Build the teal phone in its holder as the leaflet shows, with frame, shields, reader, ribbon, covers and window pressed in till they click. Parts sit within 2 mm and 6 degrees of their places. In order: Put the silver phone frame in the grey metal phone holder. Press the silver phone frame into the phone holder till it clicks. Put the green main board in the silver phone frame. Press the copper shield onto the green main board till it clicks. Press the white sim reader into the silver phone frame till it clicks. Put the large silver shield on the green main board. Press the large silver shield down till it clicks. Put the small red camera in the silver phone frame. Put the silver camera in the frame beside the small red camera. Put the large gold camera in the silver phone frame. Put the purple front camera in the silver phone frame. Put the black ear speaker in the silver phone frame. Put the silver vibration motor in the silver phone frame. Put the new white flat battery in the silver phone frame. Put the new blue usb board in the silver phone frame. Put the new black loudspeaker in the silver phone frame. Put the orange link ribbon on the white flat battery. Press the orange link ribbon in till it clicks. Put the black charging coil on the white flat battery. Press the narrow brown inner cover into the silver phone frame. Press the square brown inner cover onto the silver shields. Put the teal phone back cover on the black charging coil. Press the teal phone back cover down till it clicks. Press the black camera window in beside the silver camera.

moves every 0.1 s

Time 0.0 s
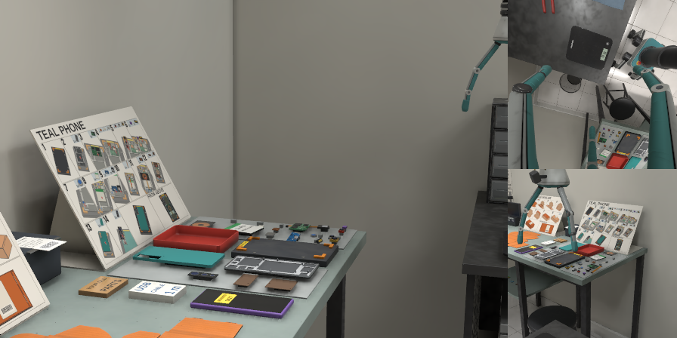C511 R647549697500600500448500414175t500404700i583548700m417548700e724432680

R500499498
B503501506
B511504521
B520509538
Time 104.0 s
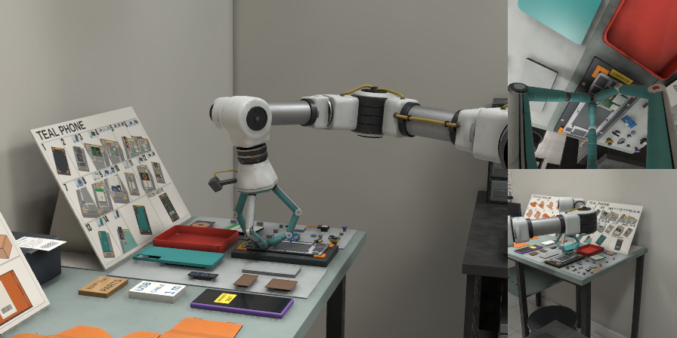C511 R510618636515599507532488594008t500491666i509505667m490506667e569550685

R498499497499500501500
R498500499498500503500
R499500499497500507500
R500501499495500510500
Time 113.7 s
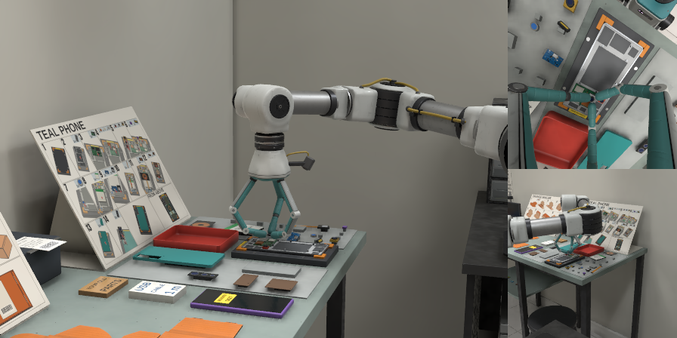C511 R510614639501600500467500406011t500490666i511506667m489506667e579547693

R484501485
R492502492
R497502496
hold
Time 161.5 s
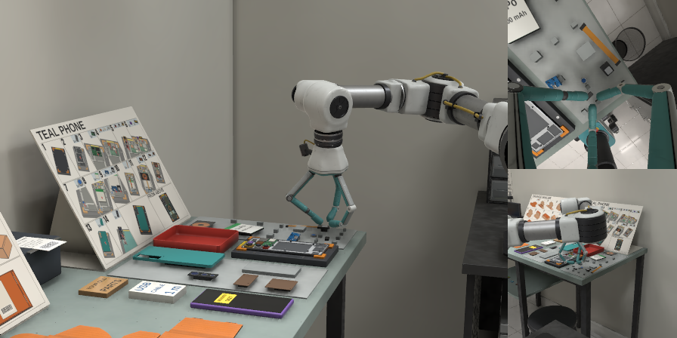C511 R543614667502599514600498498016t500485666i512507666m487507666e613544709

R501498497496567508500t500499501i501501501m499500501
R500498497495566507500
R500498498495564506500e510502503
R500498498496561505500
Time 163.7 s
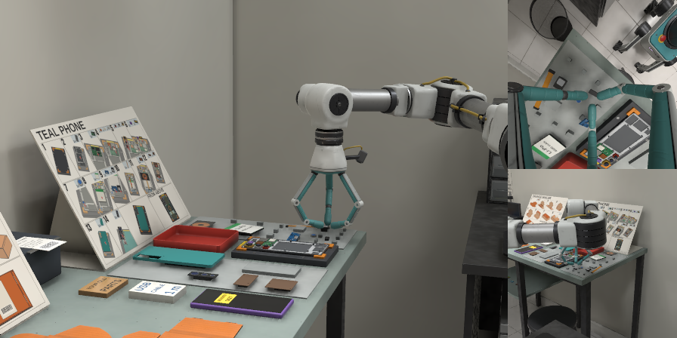C511 R543615665500600500485500401018t500484667i513508667m487507667e619547710

R501509498
R501511498500502500500
R501513499
R501512499
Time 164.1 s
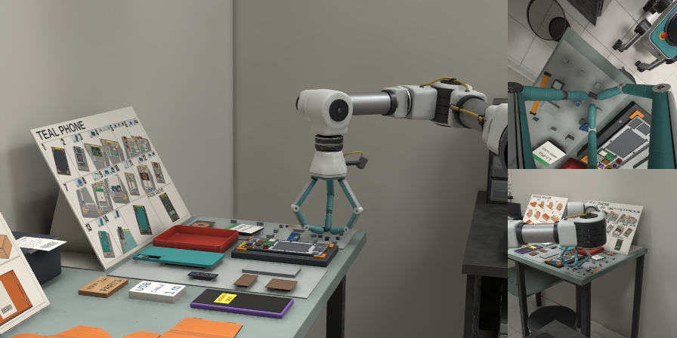C511 R543619664500600500482500402018t500484667i513508667m487507667e619547710

R501509499
R500505499
hold
hold
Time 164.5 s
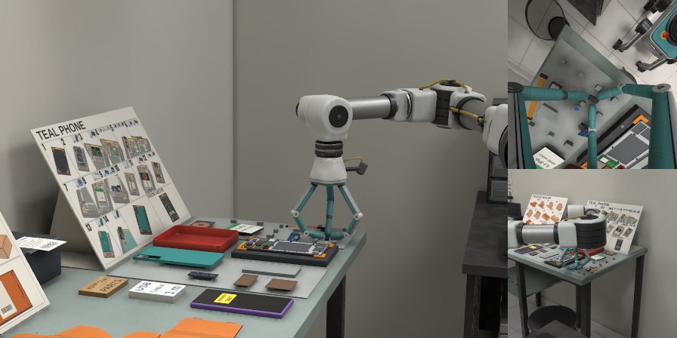C511 R543622664500600500482500402018t500484667i513508667m487507667e619548710

Rt500503500i498498500m502499500
Rt500505500i496497500m504498500
Rt500505500m504498500
Rt500501500i499500500m501500500
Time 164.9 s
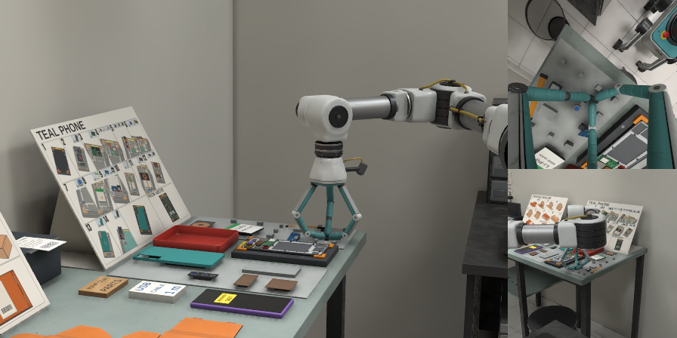C511 R543622665500600500482500402010t500489667i510505667m490506667e619548710

Rt500503499i497498499m503498499
Rt500505497i494497497m506497497
hold
hold
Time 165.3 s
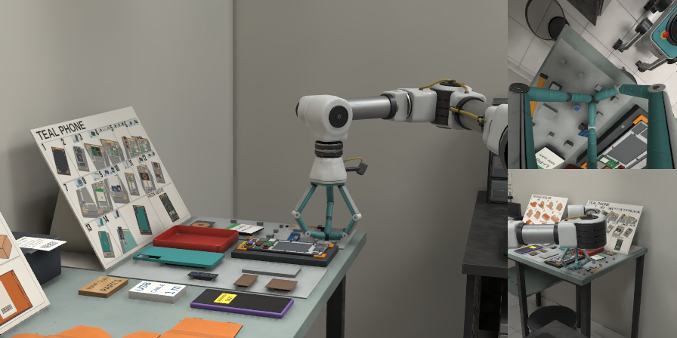C511 R543622665500600500482500402007t500492666i510505667m490505667e619548710

R501495499t500502499
R501490499
R501483499
R500479499500499500500
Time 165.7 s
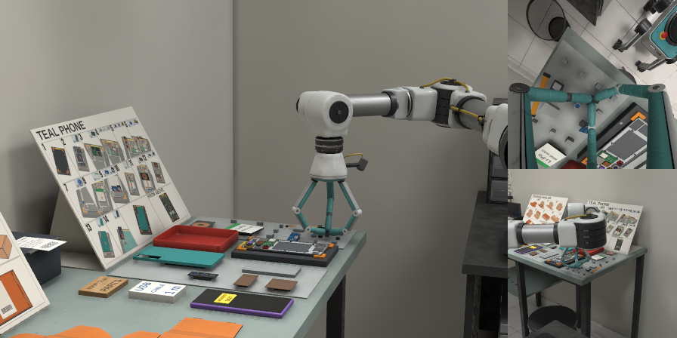C511 R543619665500600500482500402007t500492666i510505667m490504667e619548710

R500480499500496500500
R500483499500491500500
R499489500500485500500
R498493501500479500500
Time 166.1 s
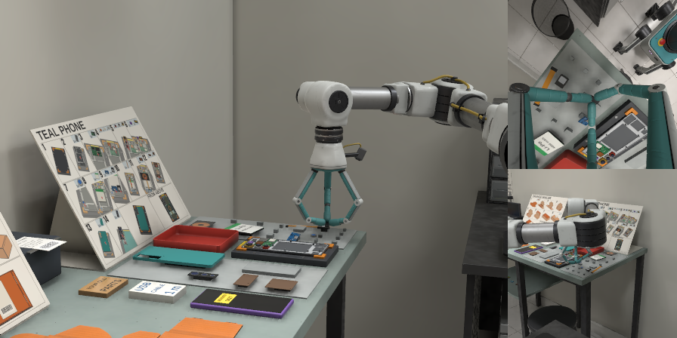C511 R543614665500600500490500400007t500492666i510505667m490504667e619546710

R497497501500472500500m506499497
R497498502500467500500
R496499502500462500500t500501500e500499500
R496499503500457500500
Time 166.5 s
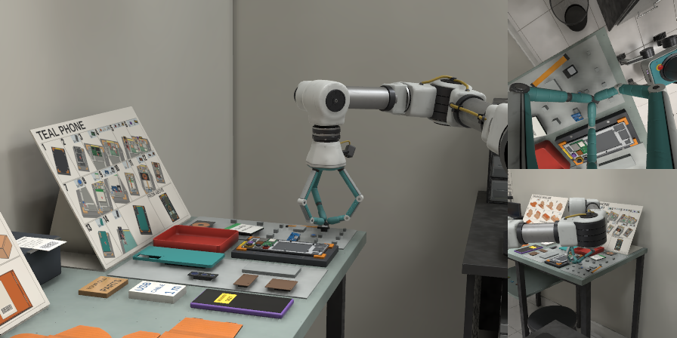C511 R542614666501600500530499405007t500492666i510505667m490504667e618547710

R495499503500452500500i493498497m507499497
R495499504500448500500i493498496
R495499504500445500500
R494498504500442500500
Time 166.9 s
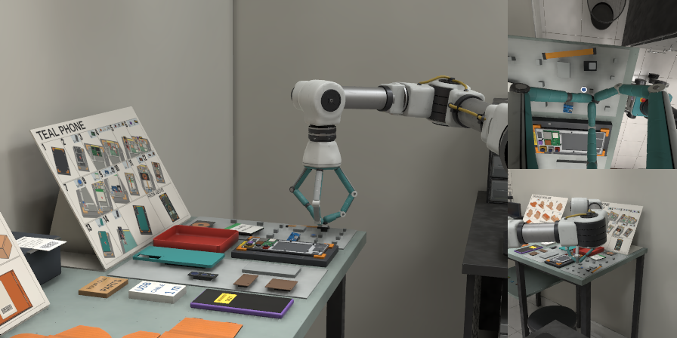C511 R540614667501600500572499431007t500492666i510505667m490504667e617547710

R494498504499439500500e497501499
R493499505499436500500e497500499
R493499505499434500500e497500499
R493499506499433500500e496502499
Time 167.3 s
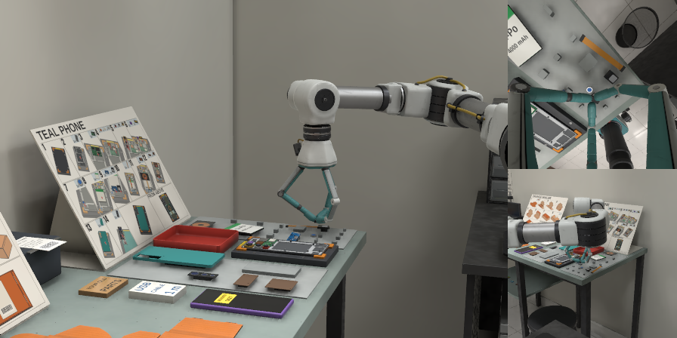C511 R538614669502600499600498494007t500492666i510505667m490504667e616547710

R493499505499432500500e496502499
R493498506499432500500
R494498505499432500500
R494498505498432500500
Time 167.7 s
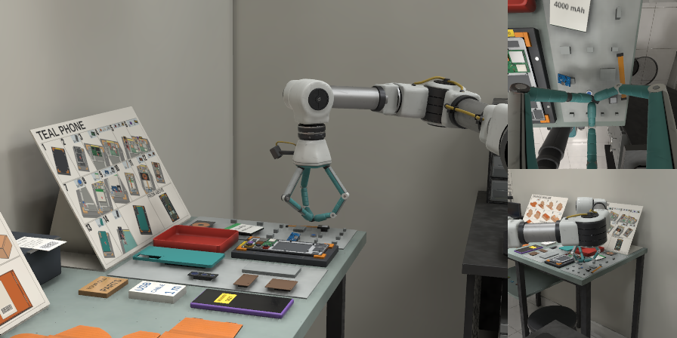C511 R535613672502600499570499571007t500492666i510505667m490504667e614547709

R493499505498432500500
R493499505498433500500e496501499
R493499505498435500500m507499496e496500499
R494498505498438500500e496500499
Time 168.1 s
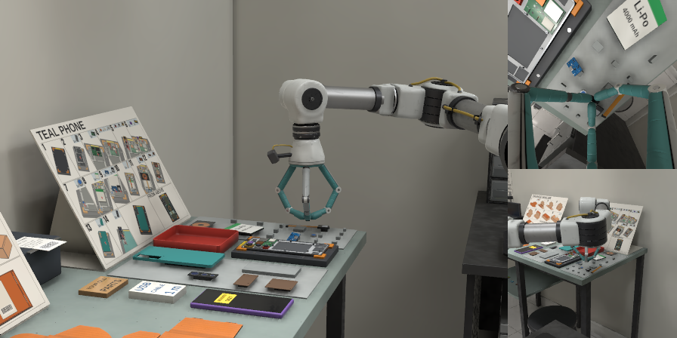C511 R533614674503600499503501600007t500492666i510505667m490504667e613548709

R494498504498441500500e496501499
R494498504498443500500
R495498504498447500500
R495499503498450500500
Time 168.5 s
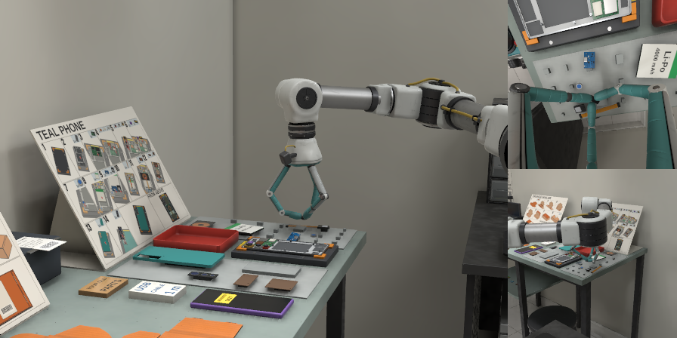C511 R531613676504600499444503583007t500492666i510505667m490504667e611548709

R496499503498455500500i493499496m507500497
R496499502498460500500
R497499502499466500500
R498499502499471500500
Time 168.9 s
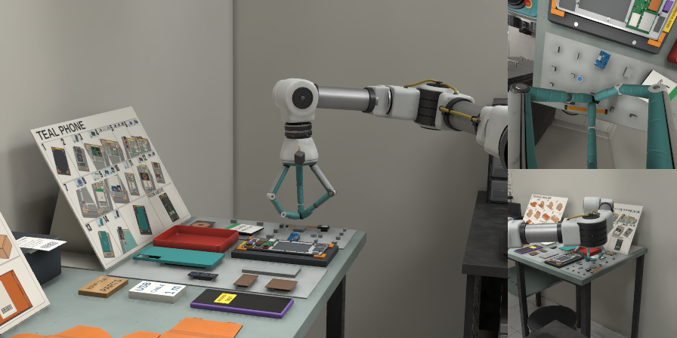C511 R530614677505600498414505550007t500492666i510505667m490505667e610549708

R498500501499477500500t500500501
R499502501499483500500e500499500
R500504500500489501500
R500505499t500502498i494498497m506498497
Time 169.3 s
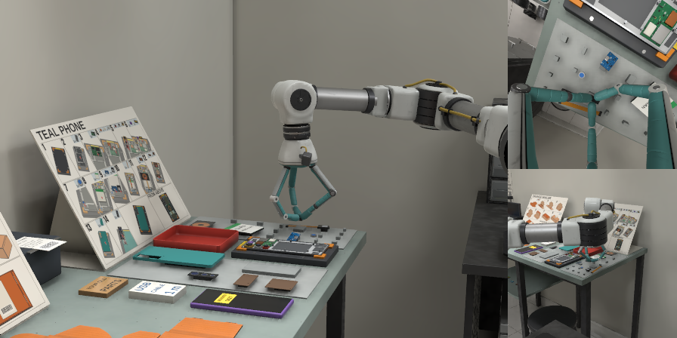C511 R529615678505600498406505533007t500492667i510505667m490505667e610549708

R501505499
R501504499
R501503499
Rt500501499
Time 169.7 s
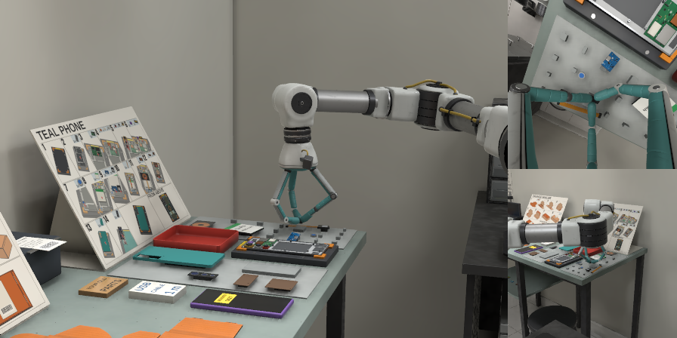C511 R529616678504600499405504532007t500492666i510505667m490505667e610549709

hold
hold
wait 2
R500500499
R500502499
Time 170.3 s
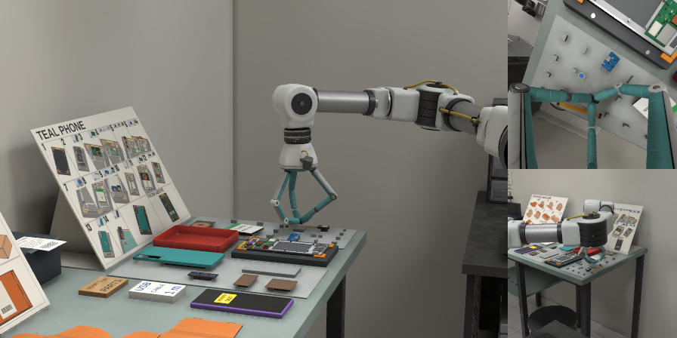C511 R529617678504600499405504532007t500492666i510504667m490504667e610549709

R500504499
R501505499
R501506499
R501505498
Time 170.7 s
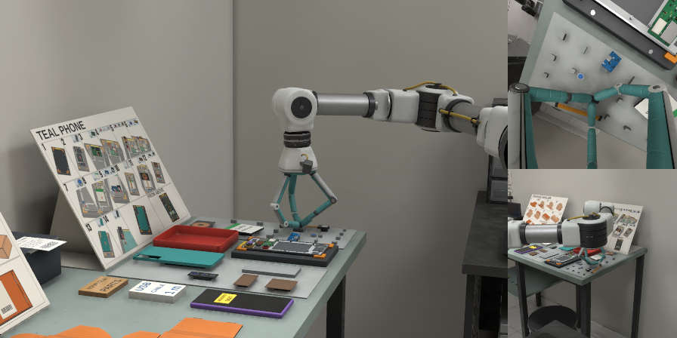C511 R529619678504600499405504532007t500492666i510504667m490504667e610550709

R501504498
Rt500501500
Ri495498498m505498498
Rt500501500i498499499m502499499
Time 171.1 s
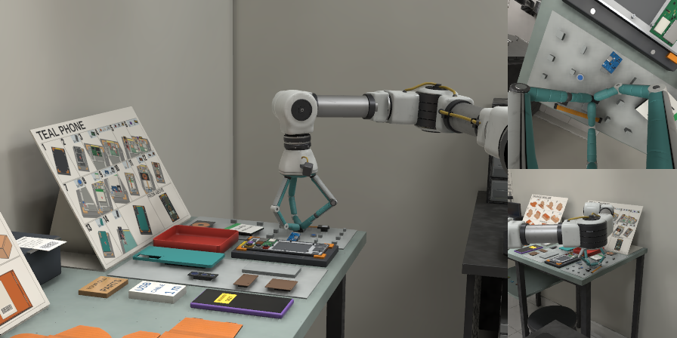C511 R529620678504600499405504532007t500492666i510504667m490504667e610550709

Rt500499500i501500500m500501500
Ri501501500m499501500
Rt500497500i502502500m498501500
Rt500495500i504503500m496502500
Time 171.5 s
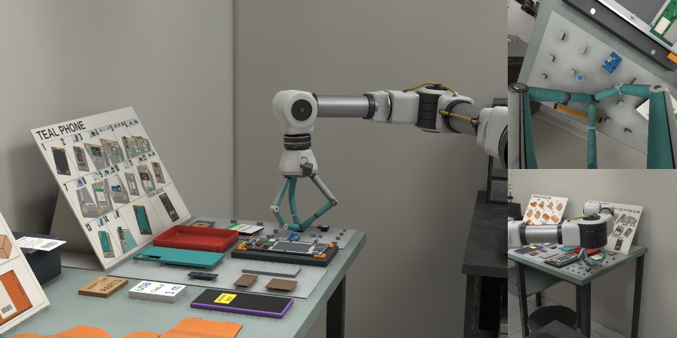C511 R529620678504600499405504532011t500490666i511505667m489505667e610550709

Rt500490500i507505500m493505500
Rt500491501
hold
hold
hold
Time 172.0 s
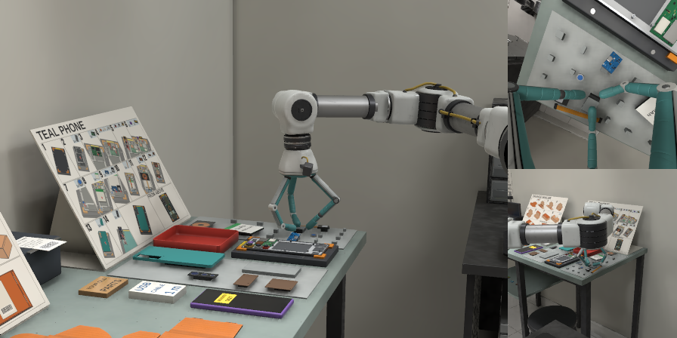C511 R529620678504600499405504532028t500480667i518510667m483510667e610550709

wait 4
R500496499
R500492499
R500487499
R501484499
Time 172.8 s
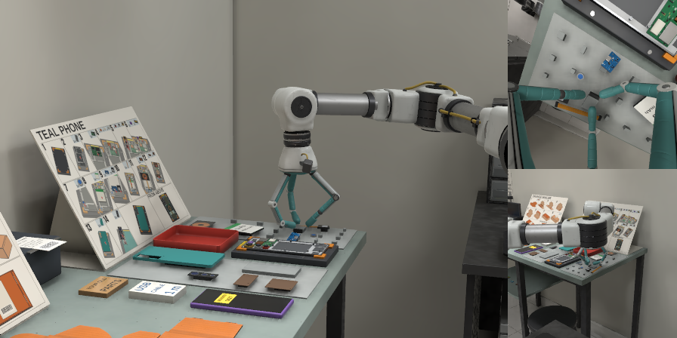C511 R529618678504600499405504532028t500480667i518510667m483510667e610550709

R501485499
R501487499
hold
hold
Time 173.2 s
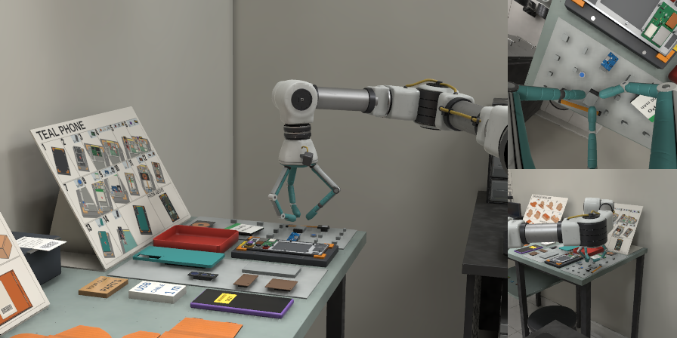C511 R529614678504600499405504532028t500480667i518510667m483510667e610549708

R501497499
hold
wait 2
R501499499500502500500t500494500i505503500m495503500
R501499499499505500500
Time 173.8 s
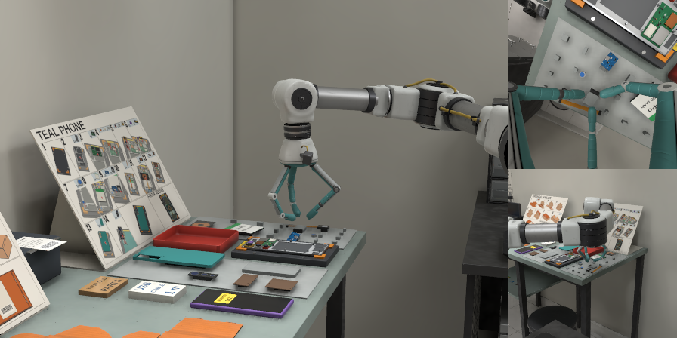C511 R529614678504600499406504533033t500477667i520511667m480511667e610549708

R500498498499510500500
R500498498499516500500
R500498498499522500500
R501498498498528500500
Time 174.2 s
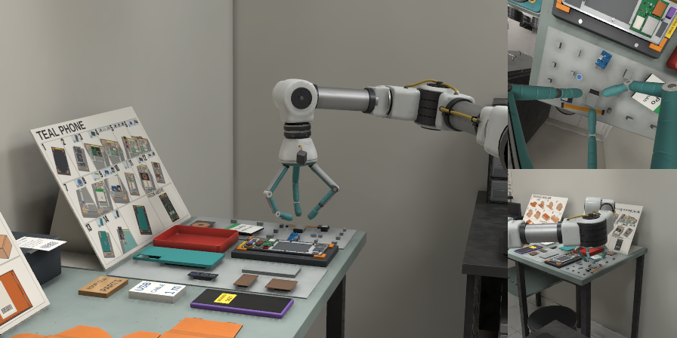C511 R529614677504600497413505550039t500474667i523513667m478513667e610549709

R501498499498533500500
R500497499497538499500
R500497498497543499500e507500502
R500497498496547498500
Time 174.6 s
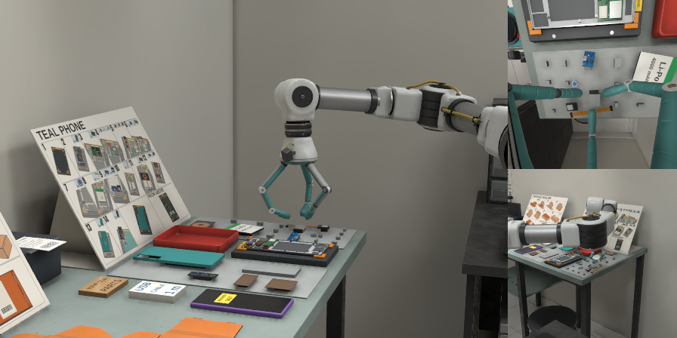C511 R529614677502600492442508581039t500474667i523513667m478513667e612550709

R501497498496551497500
R500497499495555496500
R500498498494558495500
R500497498494560494500e510501503
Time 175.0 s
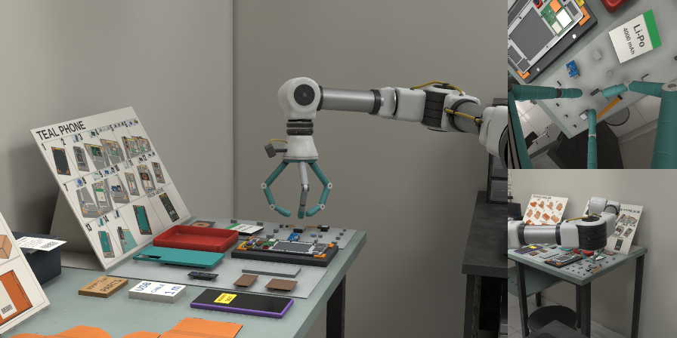C511 R528613676499599485500515599039t500474667i523513667m478513667e614550710

R500497498493562492500
R500497498493564491500
R500497498492565490500
R500497498491566488500e509500502
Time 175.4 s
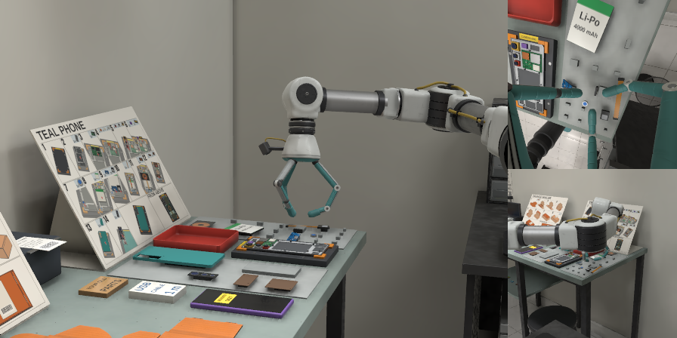C511 R528613676497598479559519578039t500474667i523513667m478513667e617550710

R500497498491566487500
R500497498490566485500
R500498498490566484500
R500498498489565483500
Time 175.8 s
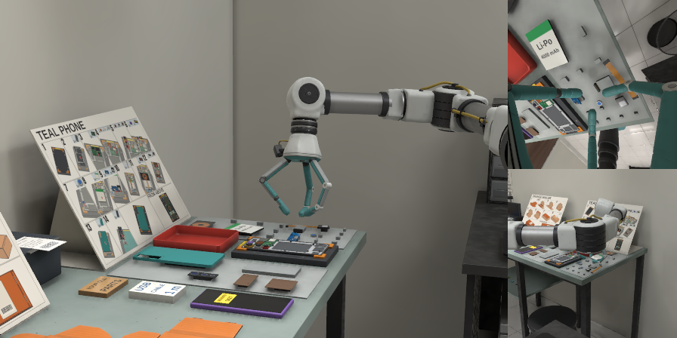C511 R528612675493595471599509506039t500474667i523513667m478513667e620550711

R500497498489563482500
R500497498488562481500
R500497498488559480500e506499501
R500498498488557480500
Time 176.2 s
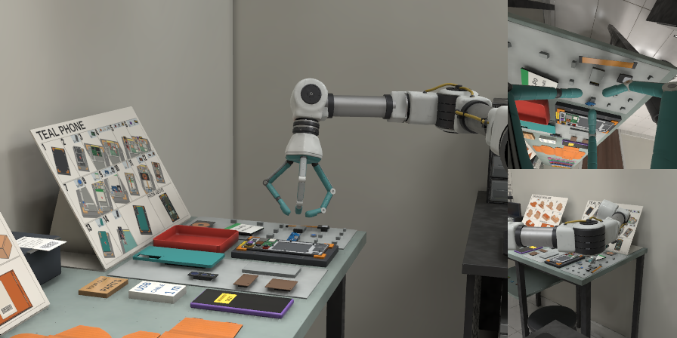C511 R527611674489593464580486442039t500474667i523513667m478513667e623551711

R500497498489554480500
R500498498489551481500
R500498498490547481500
R501498498490543482500
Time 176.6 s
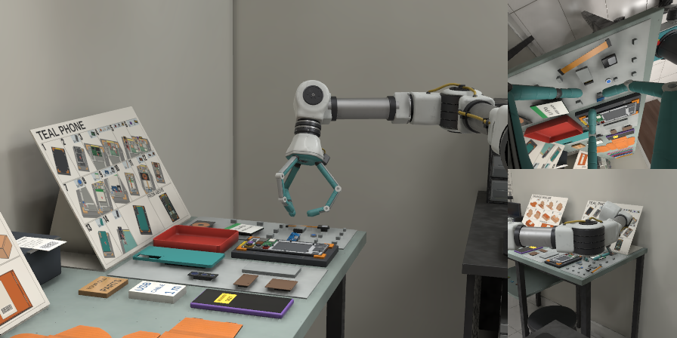C511 R527611673486590458532464412039t500474667i523513667m478513667e625551712

R500498498490539483500
R500498498491534484500
R500498498492529486500
R500498498494525488500
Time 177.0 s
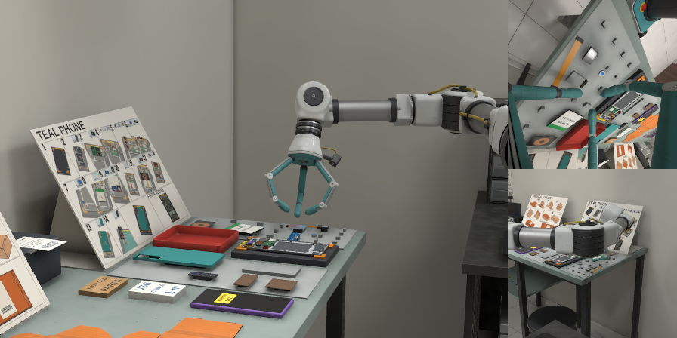C511 R526610673485588455494453412039t500474667i523513667m478513667e627552712

R501499498495520491500
R501500499496514493500
R501502499497509496500
R501502499
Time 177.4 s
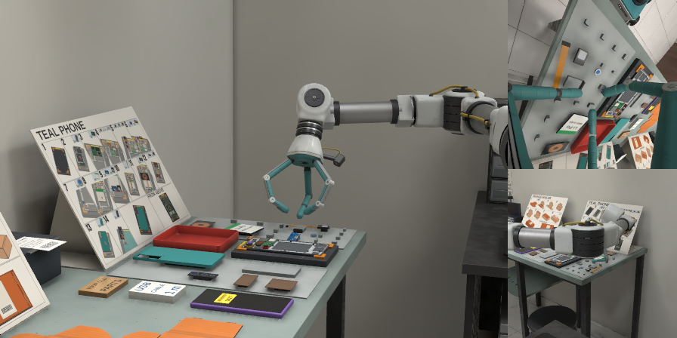C511 R526611673484587453473450418039t500474667i523513667m478513667e627552712

R501502499500502499500
R501501499
hold
hold
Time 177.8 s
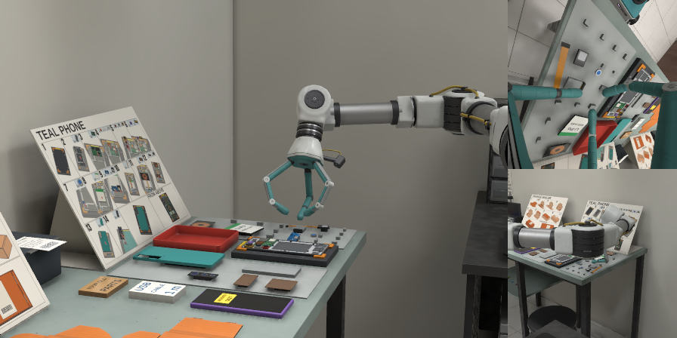C511 R526612673484587453472450418039t500474667i523513667m478513667e628552712

hold
R500499497
R500501495
R500503495
R500505495
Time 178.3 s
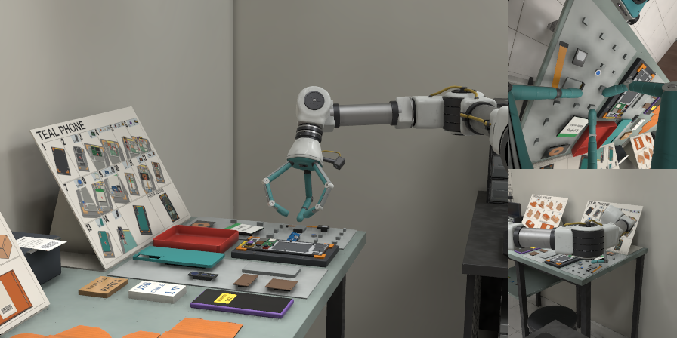C511 R526612672484587453472450418039t500474667i523513667m478513667e627552712

R500507496e499500500
R500508497e499500500
R501507498
R501506498
